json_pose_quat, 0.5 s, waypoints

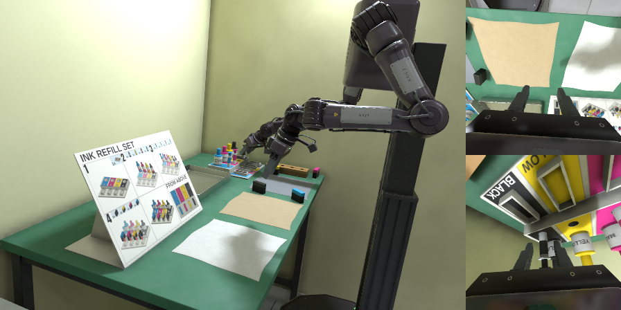R 576 -371 71, 60 -36 -71, 51 86 0, 40. L 319 252 171, 34 -3 -94, 8 100 0, 55. Base. Camera 106 1344 499, 29 -93 -25, -94 -32 9
{"right": {"position": [0.576, -0.371, 0.071], "rotation": [0.366, 0.246, 0.891, -0.102], "gripper": 0.040}, "left": {"position": [0.319, 0.252, 0.171], "rotation": [0.174, 0.041, 0.984, -0.008], "gripper": 0.055}, "base": [0.000, 0.000, 0.000]}

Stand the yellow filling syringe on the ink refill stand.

{"right": {"position": [0.551, -0.355, 0.101], "rotation": [0.367, 0.246, 0.891, -0.102]}}
